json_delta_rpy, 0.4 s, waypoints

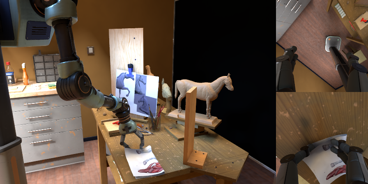R 318 -405 806, 10 -29 -95, 41 -86 31, 44, tips 0 -30 145, 12 31 147, -12 31 147. L 313 327 1378, 0 0 -100, 0 -100 0, 126, tips 0 75 145, 12 -74 147, -12 -74 147. Camera -561 -846 1353, 87 42 -25, 43 -90 -1

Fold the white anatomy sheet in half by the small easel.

{"right": {"position": {"x": -0.9, "y": 0.1, "z": -3.6}, "rotation": {"roll": 1.5, "pitch": -1.2, "yaw": 0.2}, "grip": 0.43, "thumb": {"thumb_x": 0.0, "thumb_y": -10.0, "thumb_z": 2.0}, "index": {"index_x": 0.0, "index_y": 0.4, "index_z": 0.1}, "middle": {"middle_x": 0.0, "middle_y": 0.4, "middle_z": 0.1}}, "left": {"position": {"x": 0.7, "y": 0.0, "z": -0.1}}}
